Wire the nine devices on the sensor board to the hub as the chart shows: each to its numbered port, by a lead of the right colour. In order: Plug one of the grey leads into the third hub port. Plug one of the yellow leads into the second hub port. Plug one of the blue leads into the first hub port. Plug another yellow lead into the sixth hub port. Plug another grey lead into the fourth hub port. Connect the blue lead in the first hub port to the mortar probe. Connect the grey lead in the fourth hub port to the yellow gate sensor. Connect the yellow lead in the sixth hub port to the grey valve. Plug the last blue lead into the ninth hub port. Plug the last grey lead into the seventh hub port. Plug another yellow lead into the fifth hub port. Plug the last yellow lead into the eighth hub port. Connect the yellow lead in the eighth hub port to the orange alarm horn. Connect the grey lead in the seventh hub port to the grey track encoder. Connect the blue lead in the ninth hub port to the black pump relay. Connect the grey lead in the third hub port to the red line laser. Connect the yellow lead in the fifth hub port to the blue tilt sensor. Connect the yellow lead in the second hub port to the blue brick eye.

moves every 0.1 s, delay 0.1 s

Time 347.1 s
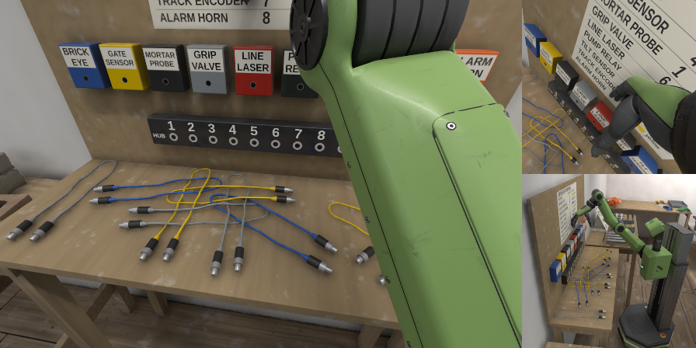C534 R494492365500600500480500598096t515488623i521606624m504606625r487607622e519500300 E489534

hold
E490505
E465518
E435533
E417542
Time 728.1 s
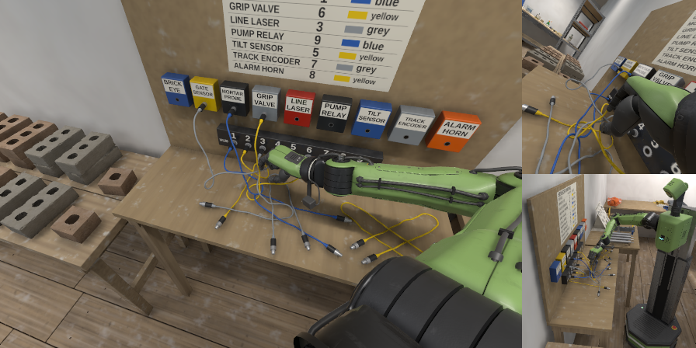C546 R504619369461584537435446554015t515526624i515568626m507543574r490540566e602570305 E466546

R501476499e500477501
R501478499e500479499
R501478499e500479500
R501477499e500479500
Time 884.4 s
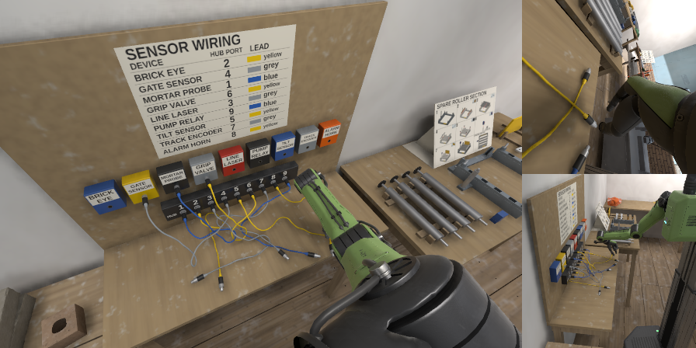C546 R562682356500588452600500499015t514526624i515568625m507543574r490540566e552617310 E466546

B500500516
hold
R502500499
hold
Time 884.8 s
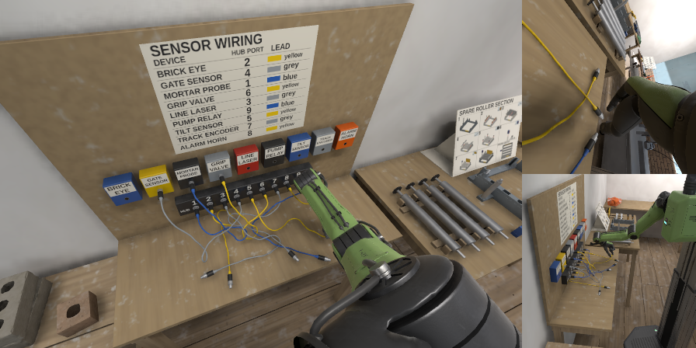C546 R563682355500588452600500499015t514526624i515568625m507543574r490540566e553618309 E466546

hold
hold
R504503495499501499500
R509506490498503497500
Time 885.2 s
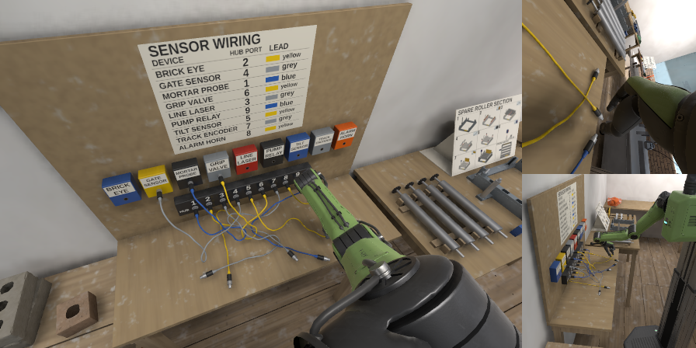C546 R563682355500588452600500499015t514526624i515568625m507543574r490540566e552618309 E466546

R509508489499503497500
R506507491499503498500
R503504495
hold
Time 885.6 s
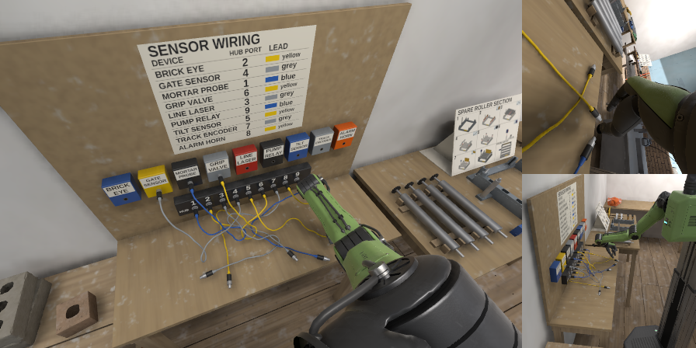C546 R566685351501586450600496495015t514526624i515568625m507543574r490540566e553618308 E466546

hold
hold
R506506498
R511513497
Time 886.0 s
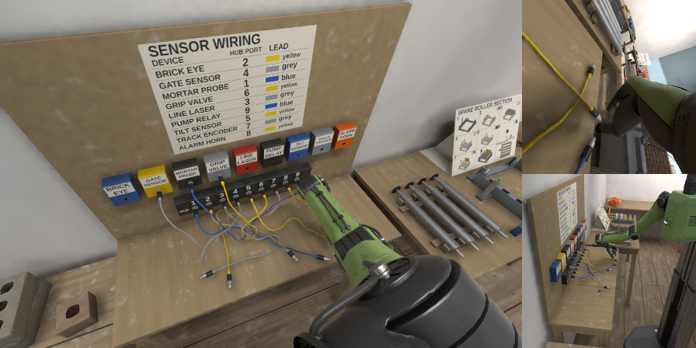C546 R566685351501586450600496495015t514526624i515568625m507543574r490540566e553618308 E466546

R513517497500501500500
R512517498
R507516497501500501500
R502515497501500501500
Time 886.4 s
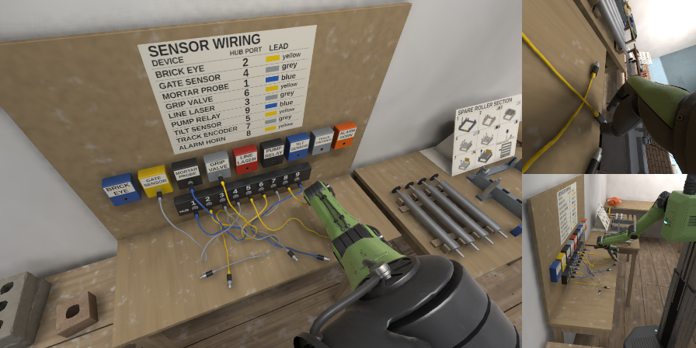C546 R572693350500586450600496494015t514526624i515568625m507543574r490540566e552617309 E466546

R500512497501500501500
R500508498
R500505499501500500500
Rt502500500
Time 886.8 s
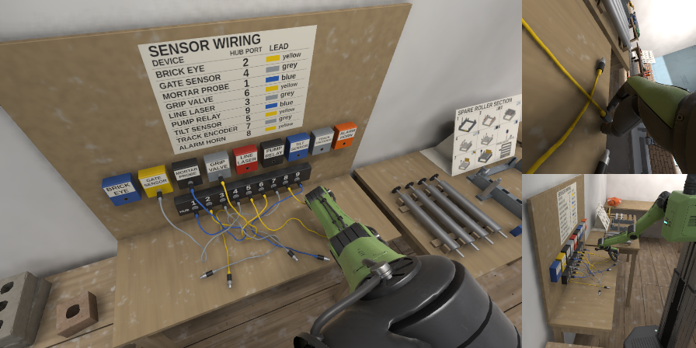C546 R572697349499587451600498493015t513526624i515568625m507543574r490540566e551617310 E466546

hold
Rt503500500
Rt503504500i500496500
hold
Rt502505500i500495500
Ri501494500
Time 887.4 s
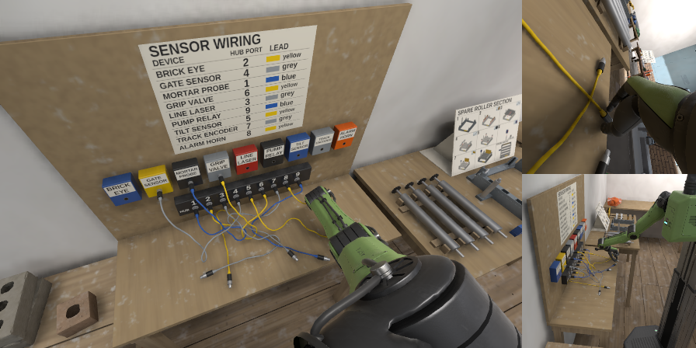C546 R572697350499587451600498493014t513526624i515567626m507543574r490540566e551617310 E466546

Rt502506500i501493500
Ri501493499
Rt502504500i501492499
Rt501505500i501492499
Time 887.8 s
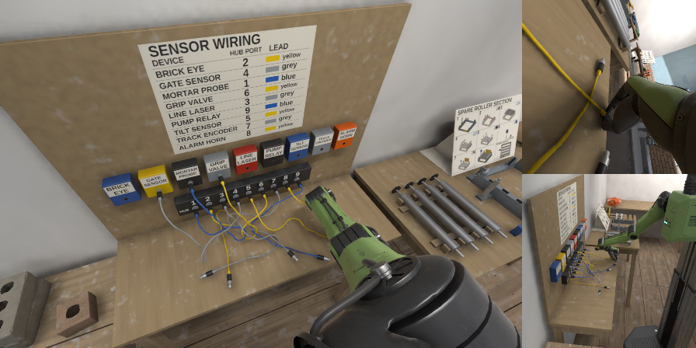C546 R572696349499587451600497493007t513531624i515564626m507543574r490540566e551618310 E466546

hold
Rt501503500i501492500
Rt502506498i502491497
Rt503517494i503481493m500501498r500500497
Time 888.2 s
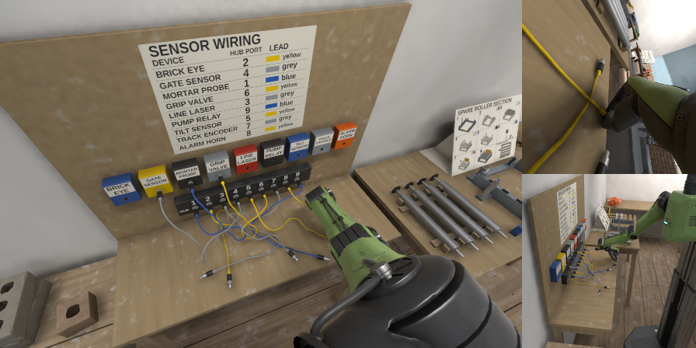C546 R572696349499587451600497493004t514533625i515560627m507543574r490540566e551618310 E466546

Rt504527488i505473486m500500497
Rt504528488i506471486m500500497r500500497
R498503499i506470486m500500497r500500497
R498499500499500500500m500500497
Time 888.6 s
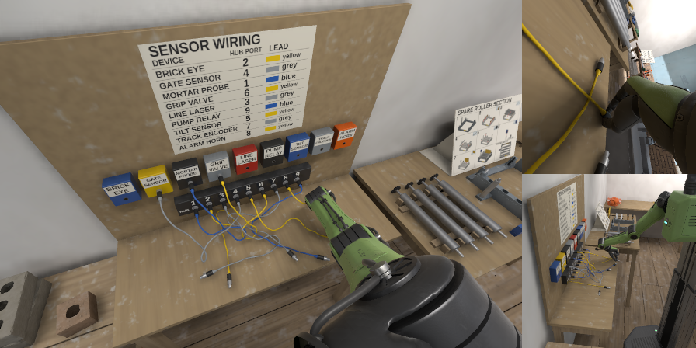C546 R572696349499587451600497493001t514536624i515560626m507544570r490540562e551618310 E466546

R498494500499500499500m500500497r500500497
R499489500499500499500t503524490i505473488m500500497r500500497
R500487499499499498500t502516495i503481493m500500497
R500487500t502512496i503485495m500500497r500501497
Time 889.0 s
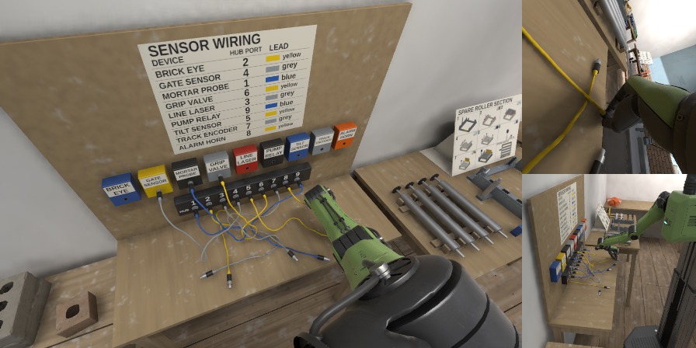C546 R572693349501586450600496494001t514535624i516559626m507544567r490541559e552618309 E466546

R500490500499500499500m500500497
R499494500t502513496
Rm500501498r500501499
hold
